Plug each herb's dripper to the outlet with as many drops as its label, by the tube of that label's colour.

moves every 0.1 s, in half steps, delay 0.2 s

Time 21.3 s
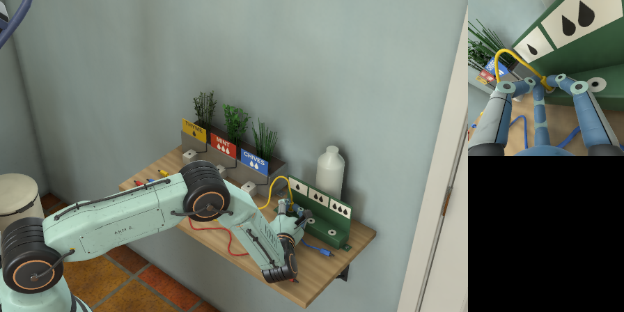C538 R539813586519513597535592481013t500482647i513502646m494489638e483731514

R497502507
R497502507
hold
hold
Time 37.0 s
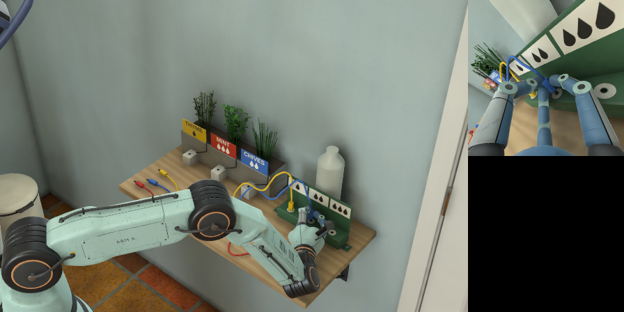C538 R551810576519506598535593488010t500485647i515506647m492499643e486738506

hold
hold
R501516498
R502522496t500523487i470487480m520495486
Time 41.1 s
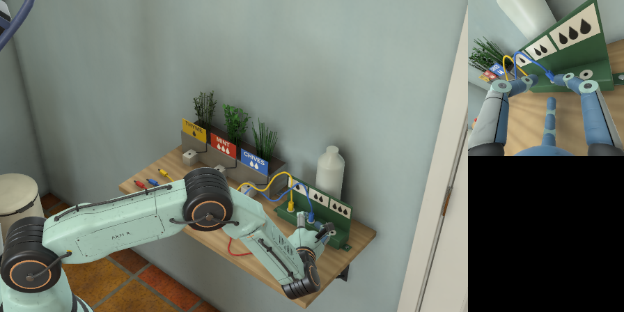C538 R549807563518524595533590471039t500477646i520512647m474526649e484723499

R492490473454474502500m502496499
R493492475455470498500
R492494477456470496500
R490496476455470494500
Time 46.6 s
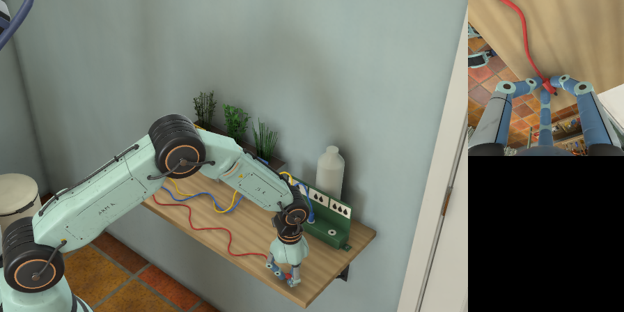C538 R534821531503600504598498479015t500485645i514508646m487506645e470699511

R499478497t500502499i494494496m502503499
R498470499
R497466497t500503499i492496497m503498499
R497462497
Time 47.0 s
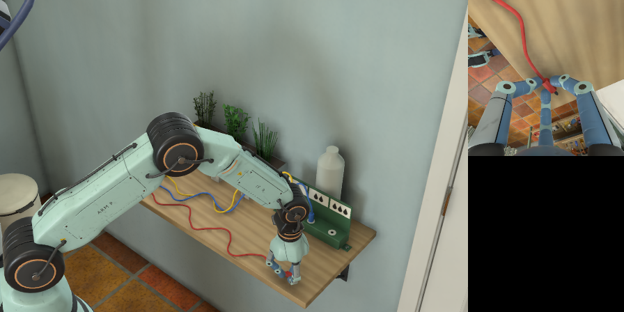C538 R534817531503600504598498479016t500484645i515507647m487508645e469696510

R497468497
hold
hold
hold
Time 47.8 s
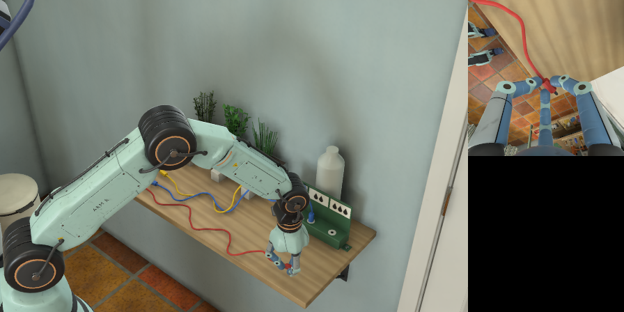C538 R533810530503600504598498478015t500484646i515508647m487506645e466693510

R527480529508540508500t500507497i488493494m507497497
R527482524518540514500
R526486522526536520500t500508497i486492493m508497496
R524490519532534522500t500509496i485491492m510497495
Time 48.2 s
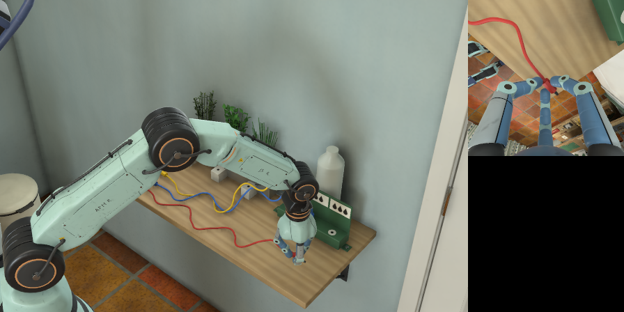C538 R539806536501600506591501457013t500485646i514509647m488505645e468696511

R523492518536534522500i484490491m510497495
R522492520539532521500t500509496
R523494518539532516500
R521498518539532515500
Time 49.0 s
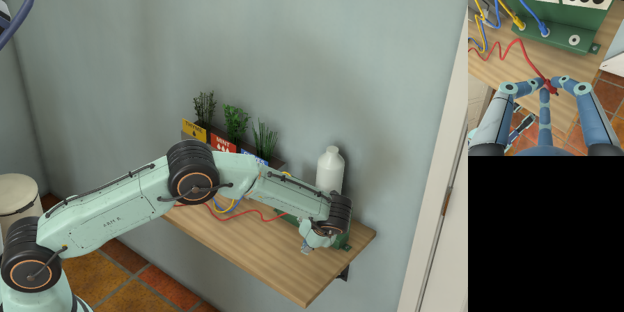C538 R548802547490581558554553434011t500487646i514510647m489503644e479709500

R519504521544532504500
R520504524546530500500
R522506525546526498500
R524508525550518495500
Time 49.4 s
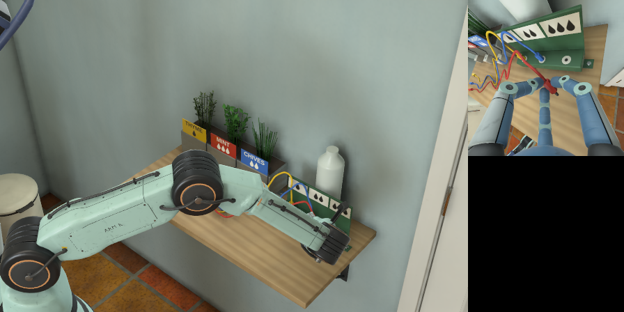C538 R554801553507556583535577446011t500487646i514510647m489503643e481713496

R526510526550510495500
R527512524546504494500
R524512525540500493500
R523514527528500497500
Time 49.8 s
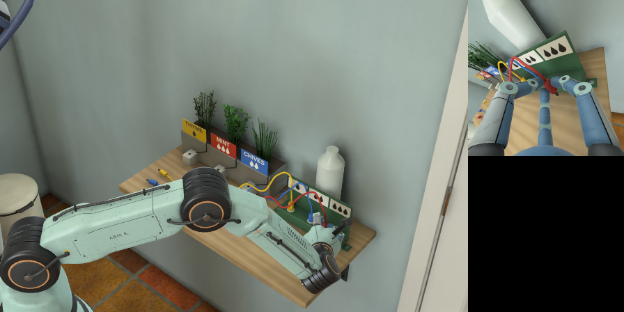C538 R559802558518523596532590472011t500487646i514510647m490503643e486729496

R521516528518500499500
R514510519
R504504506503502499500
Rt500505498i488491494m505500499
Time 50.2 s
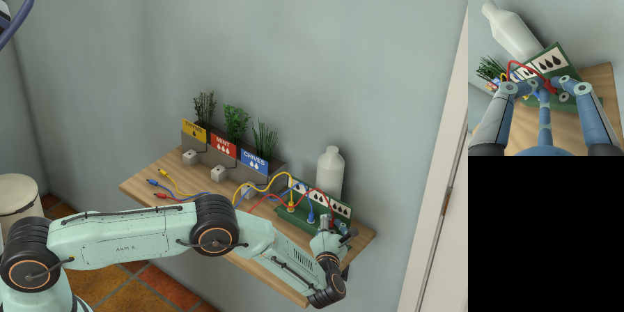C538 R564805564518506598535593488011t500487646i514510647m490503643e488744498

hold
Rm506500498
R501502498t500506497
R502506496
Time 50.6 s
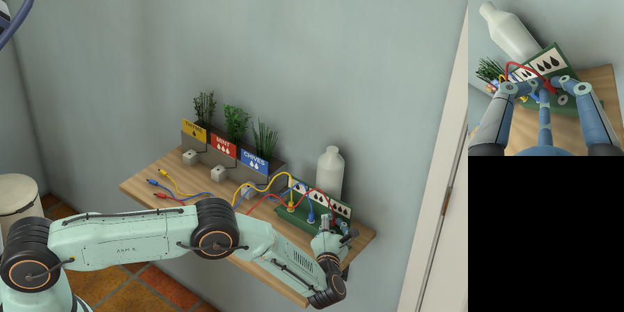C538 R565805564519505598535593489011t500487646i514510648m489503644e488744498

R502510494499500497500
R501510492
R501510494498500499500
R500510500
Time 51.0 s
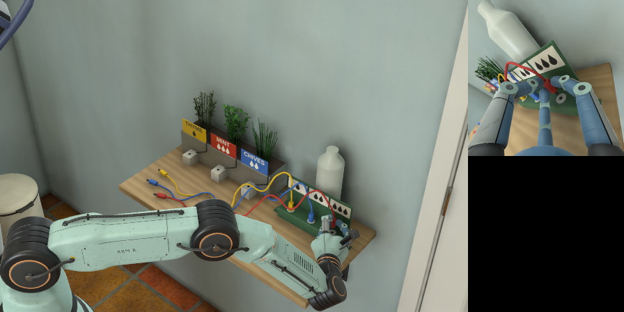C538 R565806564519505598536593488011t500487646i514509648m489503644e488745497

R499508506
R499506508
R498506506
R499508502
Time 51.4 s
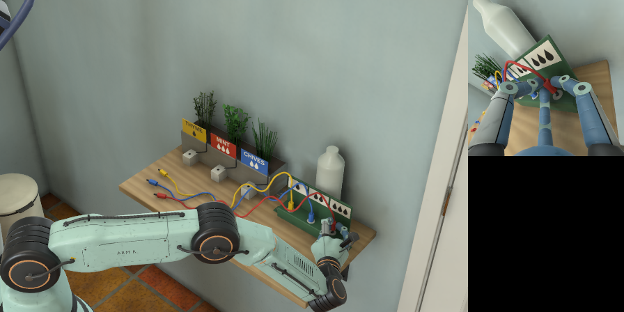C538 R565808564519506598536592487011t500487646i514509648m490503644e488747497

R500510500
R500514500t500508496i486491492m507499497
R500516500t500510496i484491492m508499497
Rt500512495i483491491m509499496
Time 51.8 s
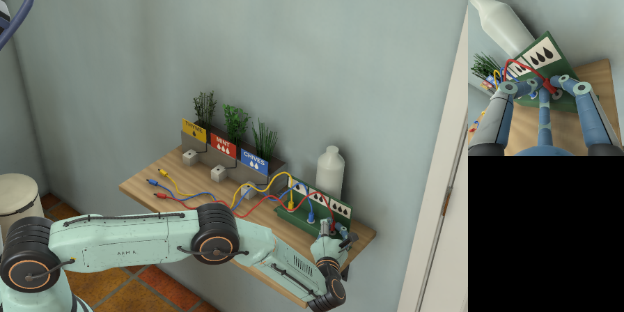C538 R565809564519506598536592488011t500485646i514508648m490502644e488748497

hold
hold
R501514498t500517492i477490487m513497493
R502520496t500529482i464482471m527490479
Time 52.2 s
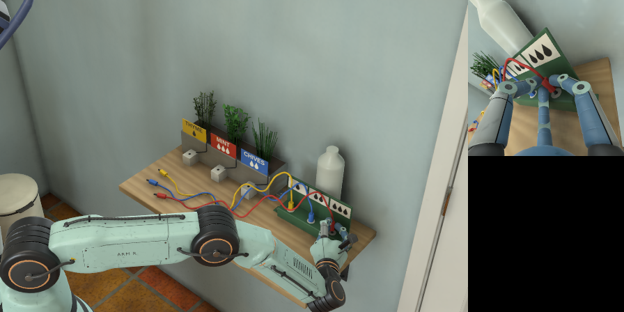C538 R565810564519505598537592488012t500483647i515506647m491500643e488749498

R503522497t500541467i453476448m538484459
R503524499t500542466i453476446m538484458
R501528498m537489460
R497532501i454475447m536491462
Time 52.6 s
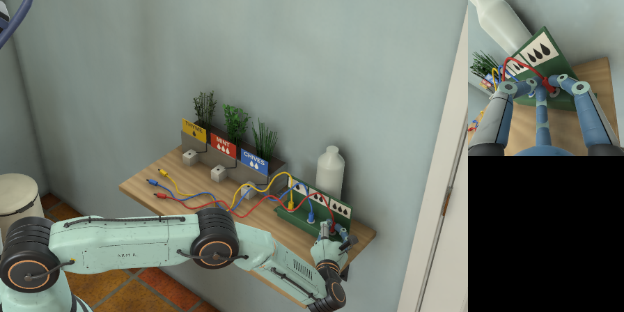C538 R565811563519504598537592489010t500485646i513506647m494492640e488751497

R497536501
R497538501
R498532504
R498530504
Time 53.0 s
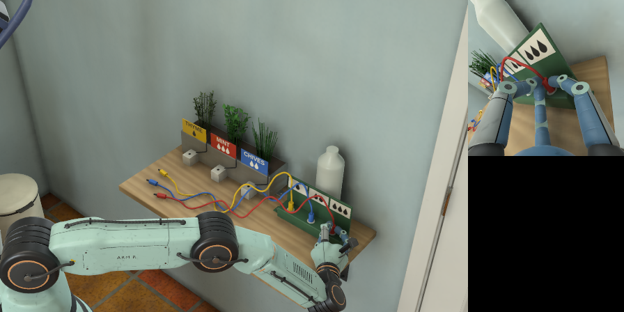C538 R565813563519504598538592489011t500484646i513505647m494490639e488753497

R498522504
R498514504
R498508504
R498504504
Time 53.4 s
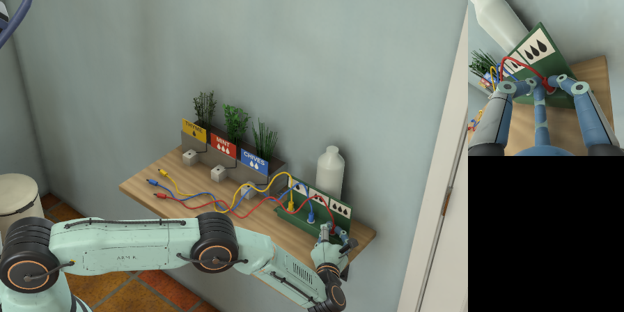C538 R565813563519504598538592489011t500484646i513505646m494490639e488753497

R498502504
hold
hold
Rt500539469i456474448m535491463
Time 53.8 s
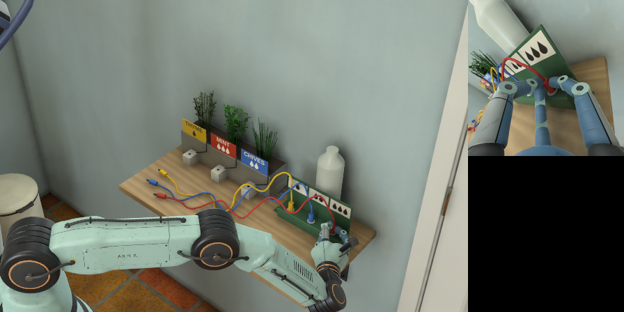C538 R565812563519505598537592488010t500486646i512507647m493491640e488751497

Rt500530479i463478464m528494475
Rt500509494i486491489m508505496
Rt500493500i506503499m489516505
Rt500491501i509504500m484519507
Rt500491501i508505500m482520508
Rt500495501i506504501m484520507
Rt500499501i502501501m485520507
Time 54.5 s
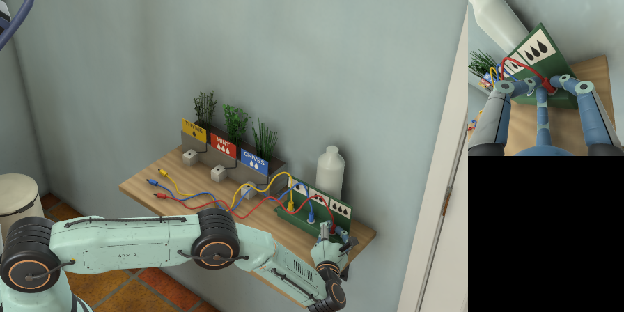C538 R565812563519505598537592488016t500481645i516509646m489498641e488751497

Ri499500500m486521506
Rt500501500m486522506
R500508504m486523506
R501506503m486525506
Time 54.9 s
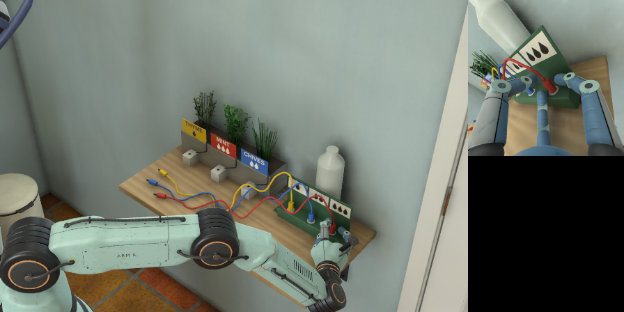C538 R565811563519506598536592488028t500476647i521512647m482502643e488750497

R502504496m487526506
R501500487m488527505
R499494478499500497500m488524504
R486486461495496496500m492523503
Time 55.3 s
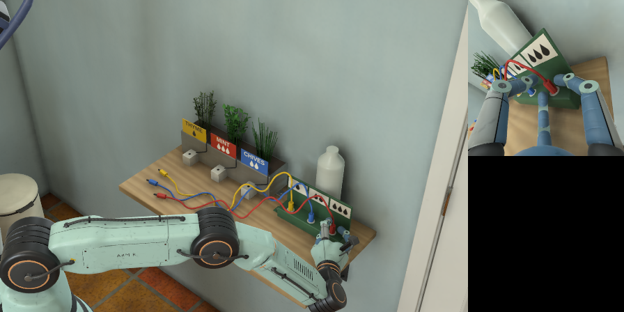C538 R565810562519506598536593488031t500477647i520512646m477508646e488748496

R470478448491490492500
R450472465481478479500m503499499
R434476487468464467500m510485497
R434482507464456461500m510483497
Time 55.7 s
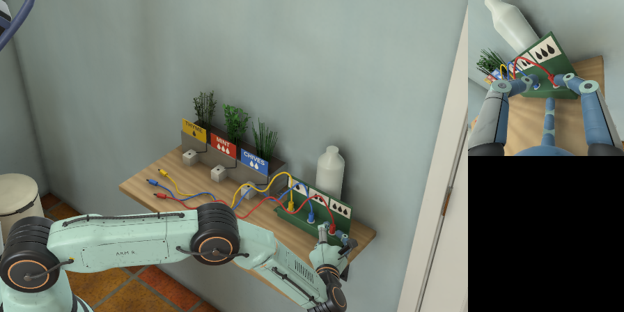C538 R560806554514510599541590485044t500477646i520512646m469531650e488738492

R444488515467452460500m507488498
R448492519470448459500
R450492520472448458500
R450494525475448457500
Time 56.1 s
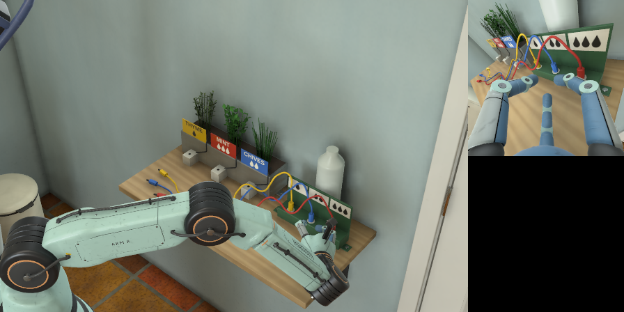C538 R546804555489533594570570484031t500477646i520512646m479514647e486726495

R450494525479446458500
R452496525480444459500m500499500
R454496526483444458500
R453496528487444460500
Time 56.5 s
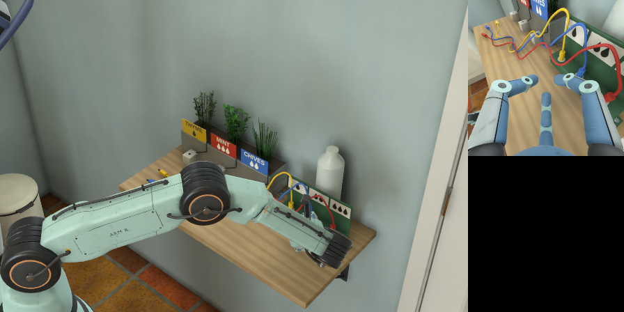C538 R535803560469556577590542506030t500477646i520512646m480512647e482718503

R453496528488444462500
R453498528490442463500
R455498529492440464500
R455498529492440464500
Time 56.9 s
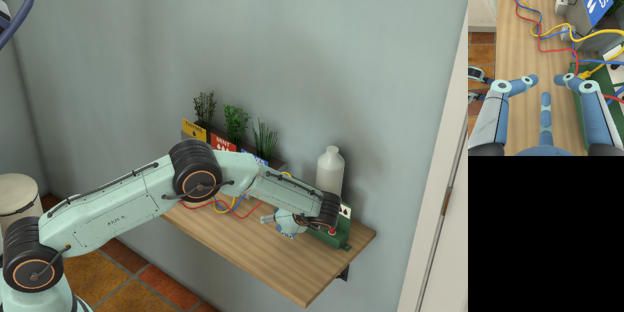C538 R526803565461571558591519537030t500477646i520512646m480512647e478713510

R454498526493440465500
R454498526494440467500
R454500526494438467500
R455500529495438470500
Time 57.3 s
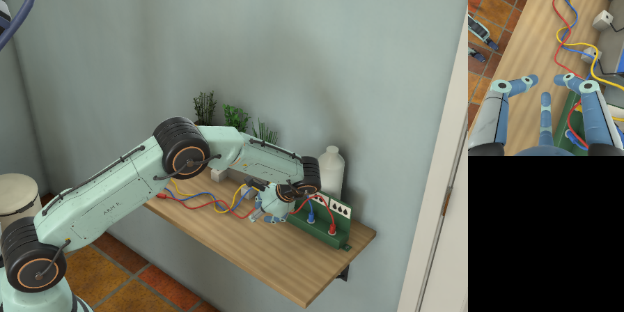C538 R516803570461585535568500574030t500477646i520512646m480511647e471705519

R455500529497438471500
R458504528497438471500
R458504528497436471500
R457506530497436472500
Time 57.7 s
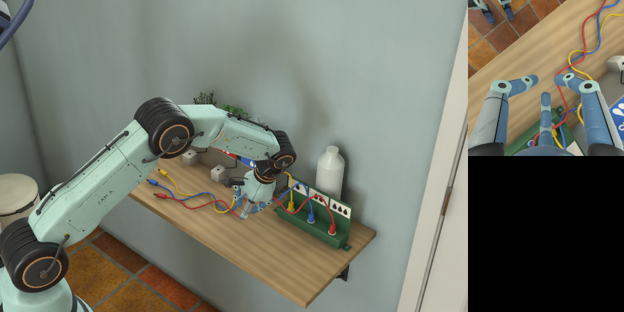C538 R506803576471594516526491596030t500477646i520512646m480511647e462698527

R456510531496436474500
R454514537498438475500
R450520542497440477500
R450522546498458484500
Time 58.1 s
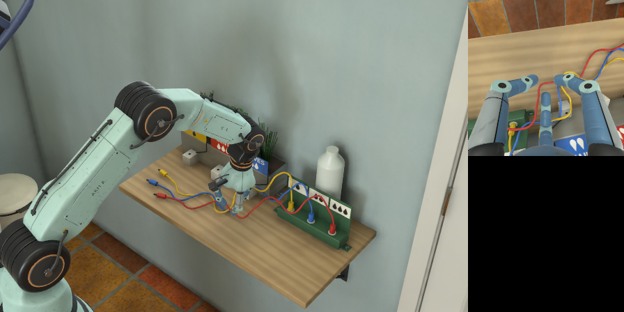C538 R497805582487599503476493597030t500477646i520512646m480511647e452692533

R453528545499476491500
R471536527499490497500
R492544508
R500544500
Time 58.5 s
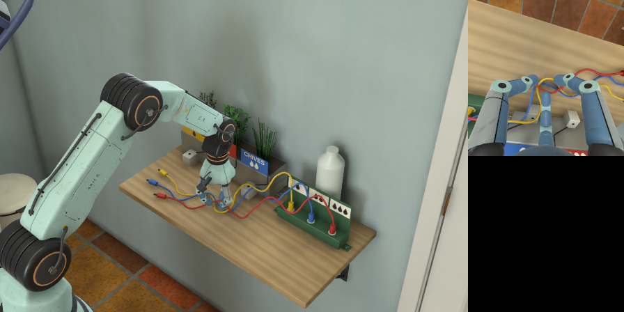C538 R487810591499600500445500583030t500477646i520512646m480511647e445691540

R500538500
R498530499
R500522500
R501512498
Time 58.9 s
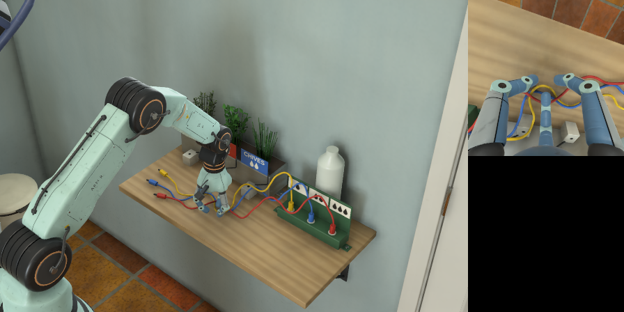C538 R486820592499600499444500583030t500477646i520512646m480511647e447697544

hold
R499506497500500500500
hold
hold
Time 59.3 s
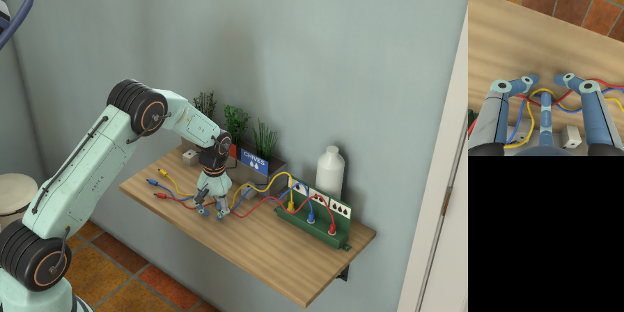C538 R486821593499600500444500583029t500477646i520512646m481512646e447698544

R493506486i500499501
R484506471t500499501m499500501
R478506460i501499501
R476504455
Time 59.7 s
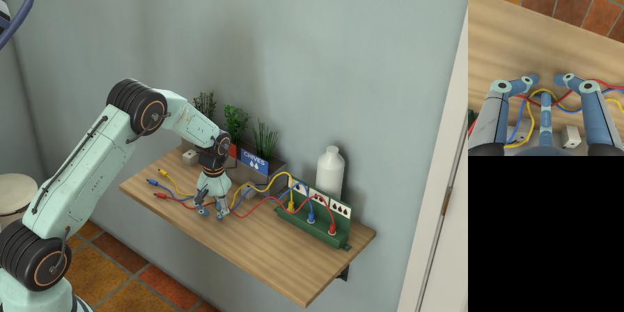C538 R485821592500600500444500583030t500477646i519512646m480512646e447697543

R478494460
R482480471
R492468488
R499464497i500501500
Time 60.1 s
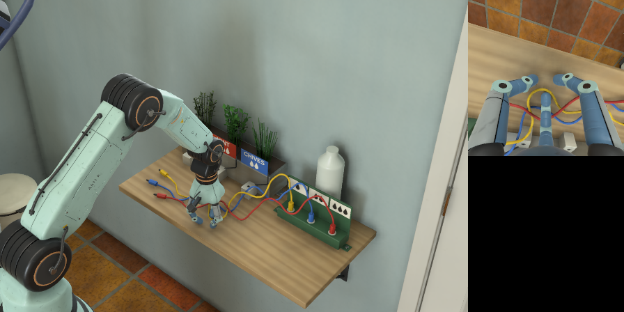C538 R480820583499600500444500583030t500477647i520511647m479512647e445691539

R501478503
hold
R500500500
hold
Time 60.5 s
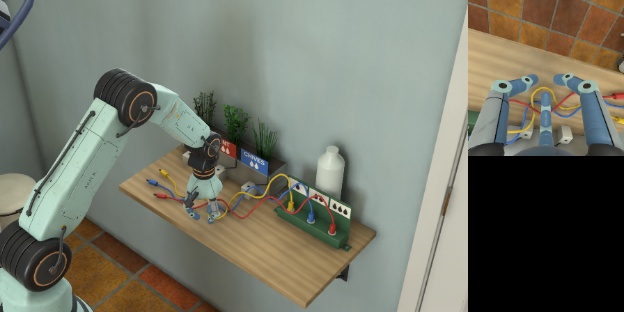C538 R480814582499600500444500583030t500477647i520511647m479512647e443687537

hold
hold
R484496517500488500500
R468490534500474500500
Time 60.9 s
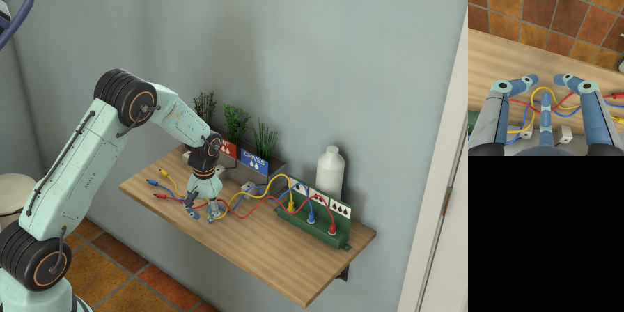C538 R480814582499600499444500583030t500477647i520512647m479512647e443687537

R462488538501462498500
R464490533501454498500
R467490532500448500500
R466490533502444501500
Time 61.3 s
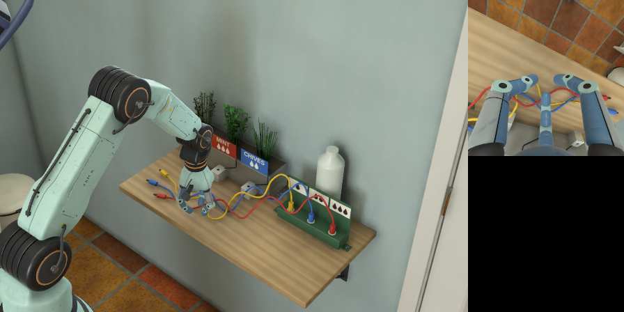C538 R473812589500600500427500569030t500477647i520512647m479512647e440687539

R465490535503444499500
R465490535501444498500
R466490533501444498500
R466492533501442498500
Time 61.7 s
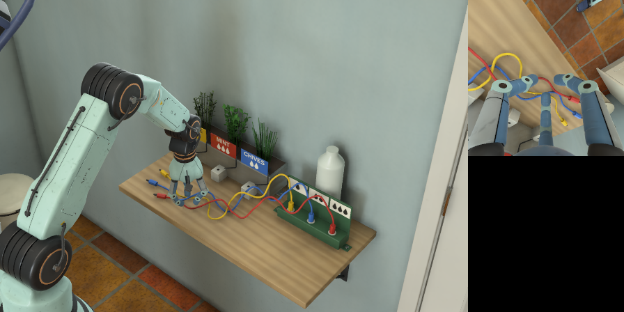C538 R466810596501600501406500534030t500477647i520512647m479512647e435686541

R465494535501442498500
R464496534500444500500
R466498533500446500500
R466498533501444498500
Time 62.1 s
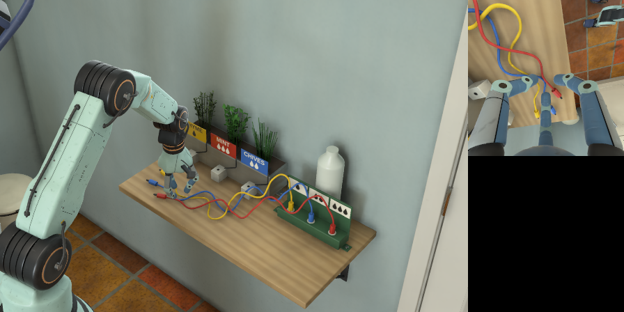C538 R459808604502600501400502490030t500477647i520512647m479512647e431686544

R466500533501444498500
R464502534501444498500
R465504535501444498500
R466506533501446498500
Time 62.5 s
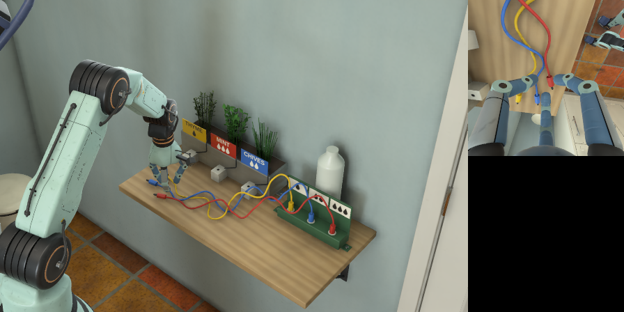C538 R451808611502600502413503450030t500477647i520512647m479512647e427688548

R466508533503450499500
R465508535503458499500
R464508534501472498500
R468508530501486498500
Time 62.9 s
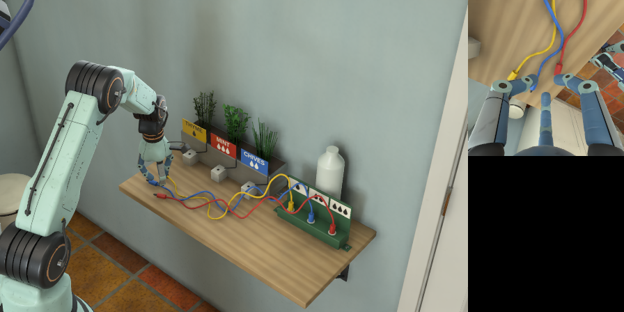C538 R444810619502600504439504421030t500477647i520512647m479512647e424690552

R481504520
R495502507500498500500
hold
hold
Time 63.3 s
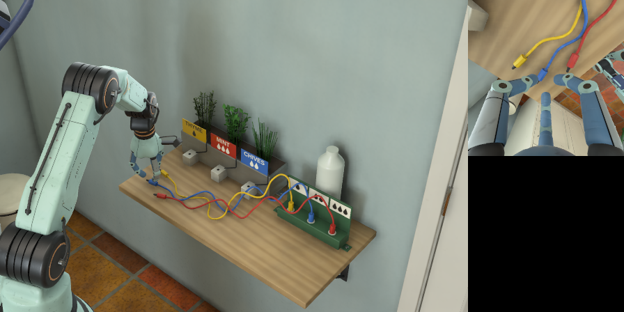C538 R438811624503600504448505415030t500477647i520512647m479512647e421693556

R500516504502502501500
R501532509502504501500
R501538507
R501536503500502500500
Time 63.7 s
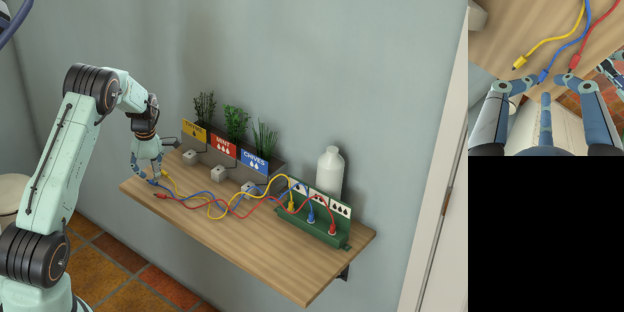C538 R438814625503600505447505415030t500477647i520512647m479512647e421696557

R500530500
R500524500
R500512500
Rm501500500
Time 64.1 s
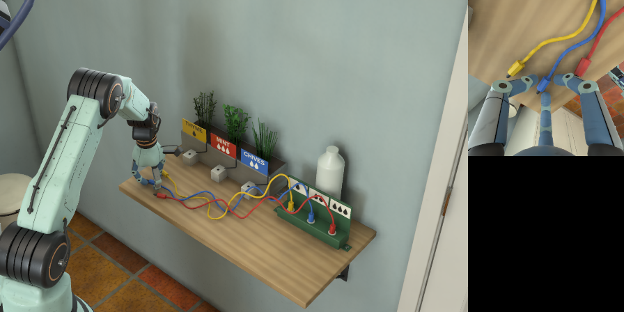C538 R438821626503600505446505416030t500477647i520512647m480512647e422699560

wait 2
Rt500506500i495497500m505497500
hold
Rt500506500m505497500
Rt500506500i495497500m505497500
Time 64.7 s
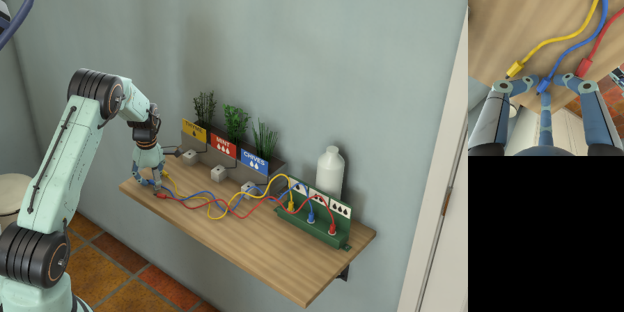C538 R438821626502600505446505416026t500479647i518511647m481511647e422699560

Rt500501499i495497500m501500500
Rt500504498i497498498m503498498
Rt500507496i494496496m507496496
Rt500510496i491494495m510494495
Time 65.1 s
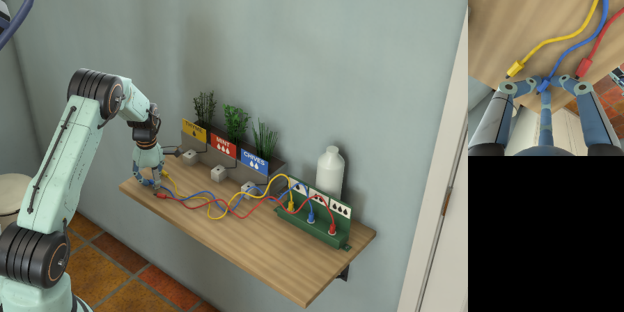C538 R438821626502600505446505416020t500482648i515509647m484510647e422699560

Rt500510496i492494496m508494496
Rm505495497
Rt500509496i494493496m503495498
hold
